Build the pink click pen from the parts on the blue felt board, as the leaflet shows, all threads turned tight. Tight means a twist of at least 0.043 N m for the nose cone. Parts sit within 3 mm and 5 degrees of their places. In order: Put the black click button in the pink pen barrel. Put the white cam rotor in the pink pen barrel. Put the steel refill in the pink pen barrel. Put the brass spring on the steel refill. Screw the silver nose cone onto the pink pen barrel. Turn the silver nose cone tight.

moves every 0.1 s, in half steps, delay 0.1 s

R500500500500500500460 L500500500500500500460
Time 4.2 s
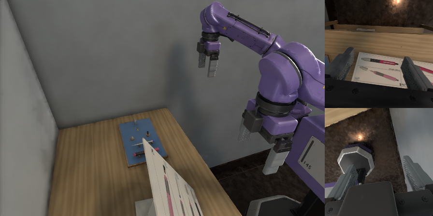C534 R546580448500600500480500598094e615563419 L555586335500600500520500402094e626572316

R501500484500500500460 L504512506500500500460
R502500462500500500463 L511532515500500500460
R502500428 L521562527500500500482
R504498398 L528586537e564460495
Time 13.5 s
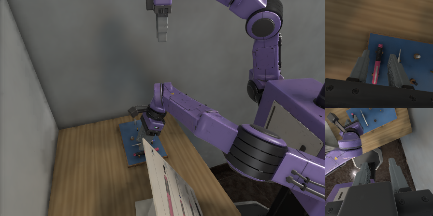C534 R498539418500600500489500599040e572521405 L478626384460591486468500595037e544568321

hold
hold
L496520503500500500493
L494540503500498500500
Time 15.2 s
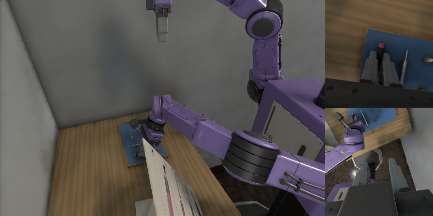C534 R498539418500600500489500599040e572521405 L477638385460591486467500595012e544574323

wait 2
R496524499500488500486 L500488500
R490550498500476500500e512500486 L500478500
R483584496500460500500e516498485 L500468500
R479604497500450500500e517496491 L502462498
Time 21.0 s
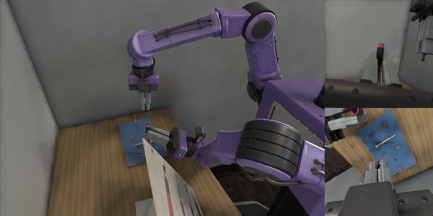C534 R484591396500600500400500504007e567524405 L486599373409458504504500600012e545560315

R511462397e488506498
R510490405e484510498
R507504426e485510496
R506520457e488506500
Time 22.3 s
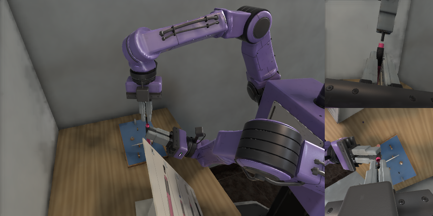C534 R487587373500600500400500504007e563525405 L486599373409458504504500600012e545560315

R500524500
R500522500
R500516500
hold
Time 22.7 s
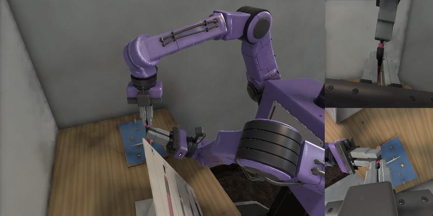C534 R487591373500600500400500504007e563526405 L486599373409458504504500600012e545560315

hold
hold
R500500500500500500510
hold
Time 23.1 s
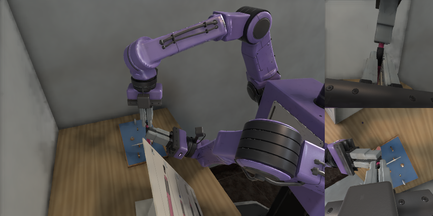C534 R487592372500600500400500504014e563526405 L486599373409458504504500600012e545560315

hold
hold
R500496502500500500509
R494488513
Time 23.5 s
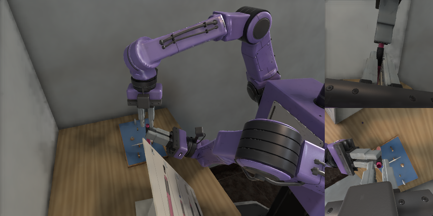C534 R487592373500600500400500504026e563526405 L486599373409458504504500600012e545560315

R484478529
R466484558
R452500582
R445530593
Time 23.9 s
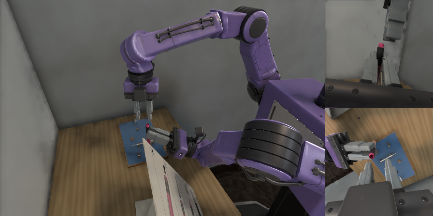C534 R483589379500600500400500504026e562526407 L486599372409458504504500600012e545560315

R447558589
R453582576
R459596565
R465602560
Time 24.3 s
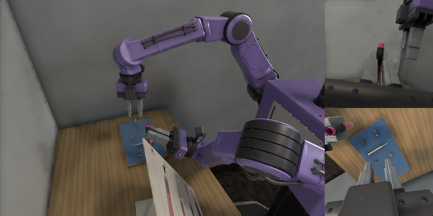C534 R473602396501600500400501504026e552531415 L486599373409458504504500600012e545560315

R466604558
R468606555
R473602549
R481588533
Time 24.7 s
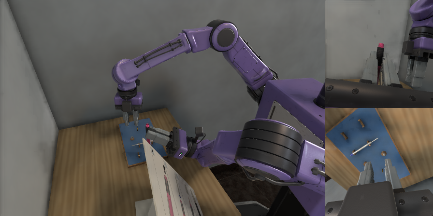C534 R467621406501600500400501504026e544538419 L486599373409458504504500600012e545560315

R489566518
R497538505
hold
hold
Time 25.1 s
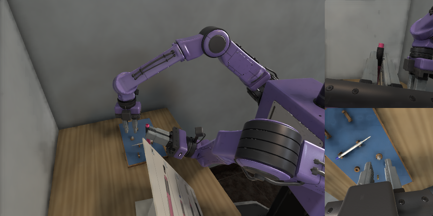C534 R466630408501600500400501504026e541541420 L486599373409458504504500600012e545560315

hold
R500500500
R500502500500500500496
R498516500
R498530500
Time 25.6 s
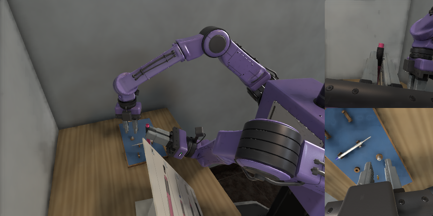C534 R466630408500600500400500504022e541541420 L486599373409458504504500600012e545560315

R498538502e491514491
R500536502
R500528500
R500520500
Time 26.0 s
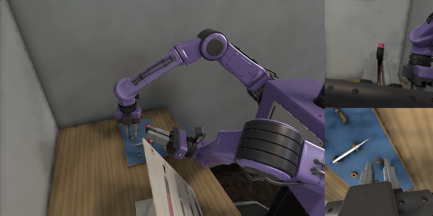C534 R465636409501600500400501504022e540544419 L486599373409458504504500600012e545560315

R500512500
R500508500
hold
hold
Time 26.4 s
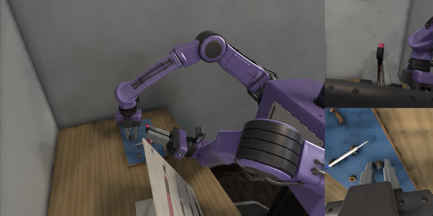C534 R465639409501600500400501504022e539545419 L486599373409458504504500600012e545560315

hold
R502498500500500500478
hold
R500500500
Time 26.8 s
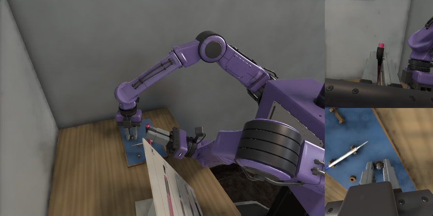C534 R465639409500600500400500504007e539545419 L486599373409458504504500600012e545560315

hold
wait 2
R500488500
R500478500
R500466500
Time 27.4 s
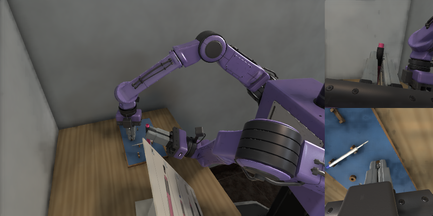C534 R465638409500600500400500504006e539545419 L486599373409458504504500600012e545560315

R502458498
R505438493
R508418487
R516402473
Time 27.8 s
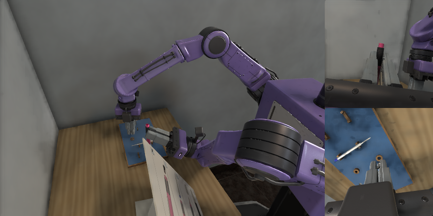C534 R466629408500600500400500504006e541542419 L486599373409458504504500600012e545560315

R524394460
R531392451
R533392449
R531394449
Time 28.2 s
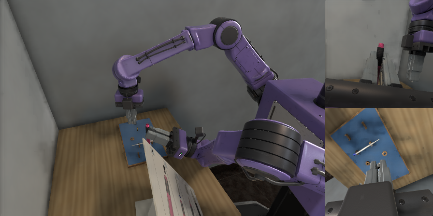C534 R471608400500600500400500504006e550532417 L486599373409458504504500600012e545560315

R530394447
R533400440
R540410431
R548436418
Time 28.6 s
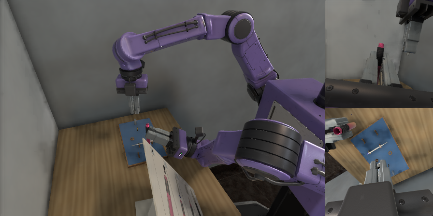C534 R476591391500600500400500504006e555529414 L486599373409458504504500600012e545560315

R553462411
R550488418e532490461
R539504435e525494466
R523520462
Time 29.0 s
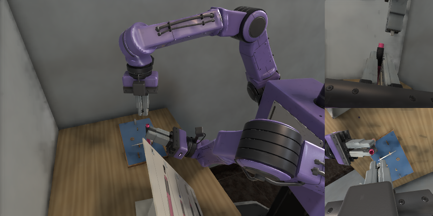C534 R485585376500600501400500504006e562526408 L486599373409458504504500600012e545560315

R511526482
R503522495
hold
hold
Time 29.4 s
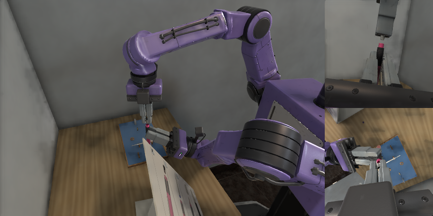C534 R487589373501600500400501504006e563525405 L486599373409458504504500600012e545560315

hold
R500504500
R500508500
R500510500
R500510500
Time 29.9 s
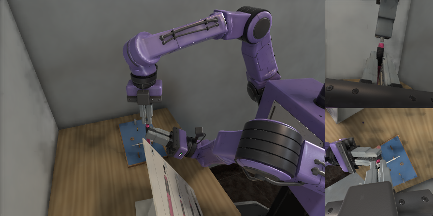C534 R487590372501600500400501504006e563526405 L486599373409458504504500600012e545560315

R500510500
R500510500
hold
hold
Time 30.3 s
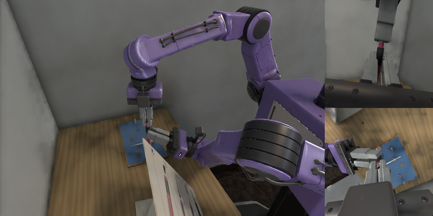C534 R487591372501600500400501504006e563526405 L486599373409458504504500600012e545560315

hold
R500500500500500500511
hold
hold
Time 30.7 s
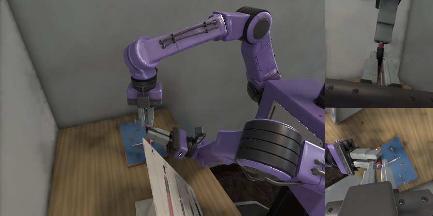C534 R487592372501600500400501504017e563526405 L486599373409458504504500600012e545560315

hold
R500498502500502500509
R496488513502508500500
R490480528508518501500
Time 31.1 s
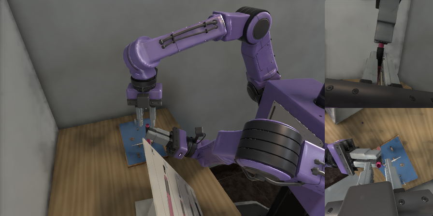C534 R487592373501600500400501505026e563526405 L486599373409458504504500600012e545560315

R478484558518538497500
R472502581525558494500
R471530587529572490500
R477554576530576487500e444542492
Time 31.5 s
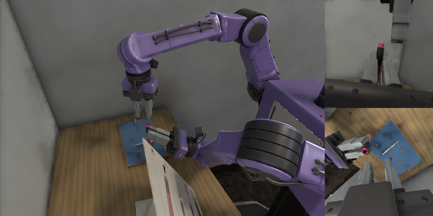C534 R483590384504599511405501531026e561527404 L486599373409458504504500600012e545560315

R486578557530576483500
R493592546528576482500
R497602535525576478500
R497604531522574474500
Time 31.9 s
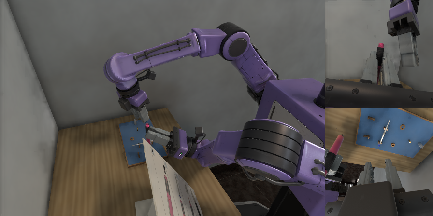C534 R480606395526594522435501576026e546540402 L486599373409458504504500600012e545560315

R498600527518570475500
R499592522513560478500
R500578514508540487500
R499562508503518493500
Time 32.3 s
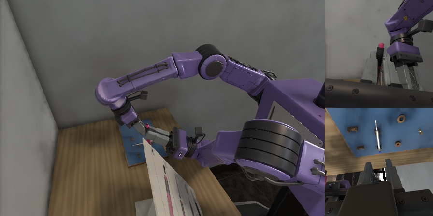C534 R480623399547587516468500595026e535556405 L486599373409458504504500600012e545560315

R500538502
hold
hold
hold
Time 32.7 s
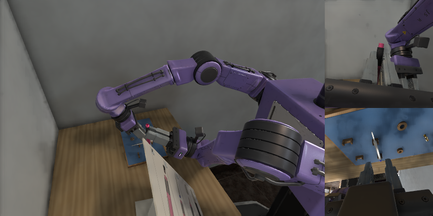C534 R480628399548587515470500595026e533558405 L486599373409458504504500600012e545560315

hold
R498516500500498500495
R498534502
R500544502500498500500
R500540502
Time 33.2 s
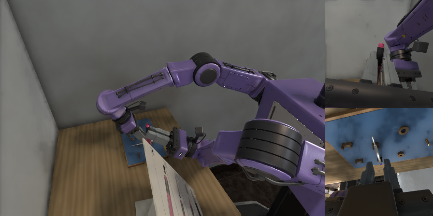C534 R480632399548586516469500595021e533560405 L486599373409458504504500600012e545560315

R500532500
R500522500
R500512500
R500506500
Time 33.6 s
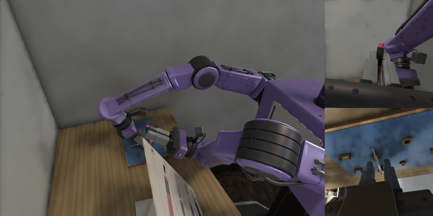C534 R480637400548586516468500595021e532562404 L486599373409458504504500600012e545560315

hold
hold
R500500500500500500479
hold
